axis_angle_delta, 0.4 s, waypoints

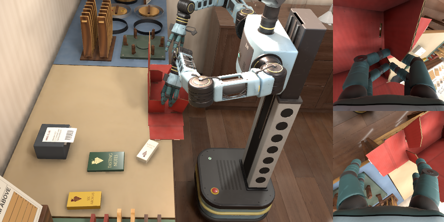R 405 -256 937, 23 36 -91, 35 84 42, 112, tips 18 -66 131, 19 66 131, -19 66 132, -19 -66 131. L 447 105 878, 29 50 -82, -20 87 45, 0, tips 18 9 128, 19 -4 126, -19 -5 126, -19 8 129. Base. Camera 518 1216 1803, -5 -75 -66, -100 2 5

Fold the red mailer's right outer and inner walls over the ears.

right position: -1.1 -2.2 -2.1; rotation: 0.82 -0.03 0.57 3.0; thumb: 0.0 0.0 0.0; index: 0.0 0.0 0.0; middle: 0.0 0.0 0.0; ring: 0.0 0.0 0.0
left position: 0.1 0.1 -0.3; rotation: 0.90 0.35 0.26 0.6; thumb: 0.1 -2.3 -1.4; index: 0.0 2.4 -1.6; middle: 0.0 2.6 -1.8; ring: 0.0 -3.4 -2.9
base: 0.0 0.0 0.0
